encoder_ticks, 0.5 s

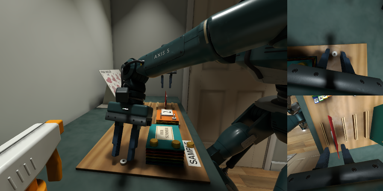R joints 119 91 -120 131 -91 89 -32, 309 -361 780, 0 0 -100, 95 -31 0, 34. L joints 85 9 -105 64 72 -83 -63, 578 96 682, 20 32 -93, 84 -54 0, 32. Torso joints 218. Base. Camera 578 390 887, -17 -96 -21, -98 17 0
3400,3079,684,3533,1015,3065,1684,34,3010,2148,856,2777,2863,1102,1335,32,218,0,0,2048

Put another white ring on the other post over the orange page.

3400,3078,684,3533,1015,3065,1684,34,2994,2141,852,2760,2853,1115,1334,32,218,0,0,2048
